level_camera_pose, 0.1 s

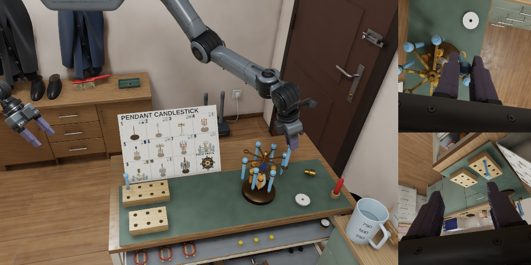R -545 717 853, 58 79 -20, 32 0 95, 60. L 333 695 812, 30 95 6, 19 0 -98, 19. Base. Camera 1016, 1 63 78, 100 -2 0
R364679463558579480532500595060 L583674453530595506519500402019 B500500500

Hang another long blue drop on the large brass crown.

L583677453530595506519500402010
